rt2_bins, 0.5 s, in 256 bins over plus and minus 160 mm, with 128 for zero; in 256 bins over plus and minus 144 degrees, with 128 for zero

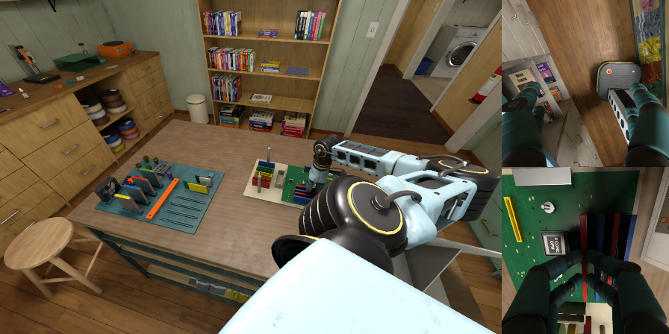R 178 -616 61, 2 -5 -100, -33 94 -6, 0, tips 19 -9 129, 19 6 130, -19 7 130, -19 -9 130. L 299 357 232, 0 0 -100, 0 -100 0, 112, tips 19 66 131, 19 -66 131, -19 -66 131, -19 66 131. Base. Head -55 44. Camera 98 -68 659, 41 -59 -70, -82 -57 0

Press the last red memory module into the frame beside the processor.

0 127 128 129 128 128 128 255 128 128 128 128 128 128 128 128 128 128 128 128 128 128 128 128 128 128 0 128 128 128 128 128 128 128 128 128 128 128 128 128 128 128 128 128
